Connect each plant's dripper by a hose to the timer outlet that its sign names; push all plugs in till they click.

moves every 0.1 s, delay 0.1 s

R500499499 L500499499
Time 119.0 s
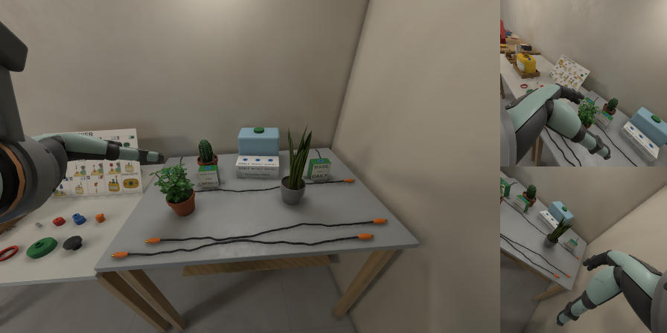C533 R567508271500600500514500599080t513490603i520589604m505590605e606498197 L456525304542548577590491456081t513510603i520411604m505411605e388500243 E508517

hold
Li501500500
Lm501500500
Li502500500m502500500
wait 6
Ri501500500
Rm501500500
Ri502500500m502500500
hold
hold
hold
hold
hold
R499494497e498495497 L499494497e502491490
R499486495501500500500e492483488 L499486496501500500500e507475474
R499479495e486471481 L499478495e512461465
R500478496e484466481 L499477496e516457466
R500483499e486470487 L499483499e518461472
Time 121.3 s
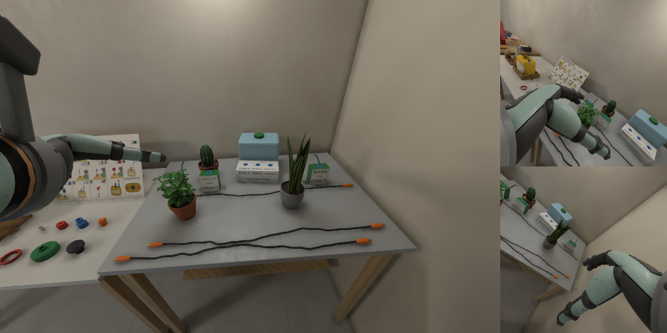C532 R567508273500600501514499599080t513490603i520589604m505590605e603496194 L456525307542548577589492456081t513510603i520411604m505411605e391496236 E508517

R501492504e491481494 L500493503499500500500e517473480
R501500505499500500500 L500500504e511488489
hold
hold
hold
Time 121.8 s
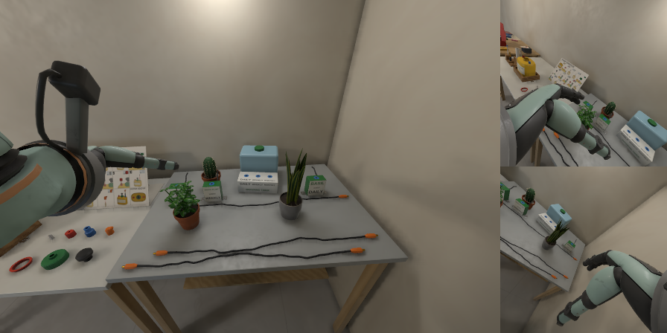C530 R568512279500600500514500599080t513490603i520589604m505590605e599495196 L457529313542548577589491456081t513510603i520411604m505411605e399491232 E508517

hold
B503501504
B512504517
B523507533
B534511548
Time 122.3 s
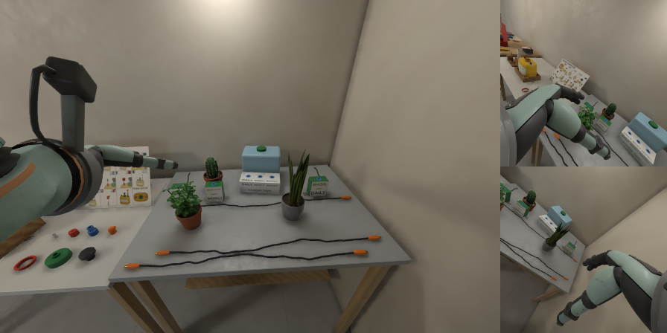C529 R568512279500600501514499599080t513490603i520589604m505590605e599495198 L457529313542548577589492456081t513510603i520411604m505411605e398492234 E508517

R497500508 B541514559
B545516564
L498499500 B545516563
B540514557
B532511547
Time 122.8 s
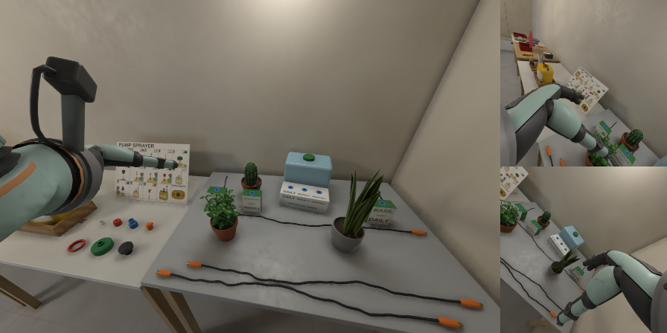C530 R568512279500600500514500599080t513490603i520589604m505590605e599495194 L457529312542548576589491456081t513510603i520411604m505411605e398491230 E508517

B522507533
B511503515
hold
hold
hold
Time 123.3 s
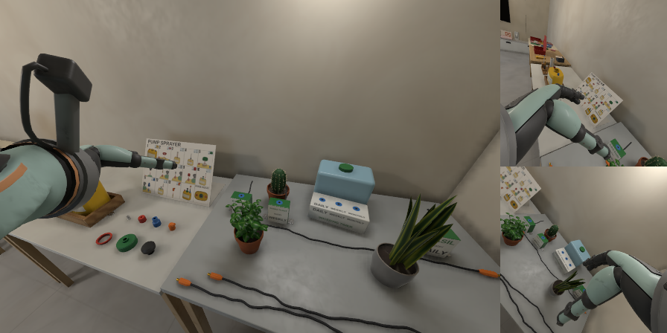C530 R568511278500600500514500599080t513490603i520589604m505590605e600495194 L457529311543548577589491456081t513510603i520411604m505411605e399492230 E508517

hold
hold
hold
hold
hold
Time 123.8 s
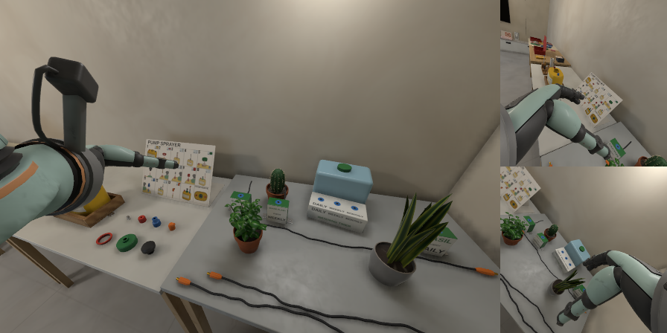C530 R568512279500600500514500599080t513490603i520589604m505590605e599495195 L457529312542548577589491456081t513510603i520411604m505411605e399491231 E508517

hold
E499501
E486510
E459528
E430547
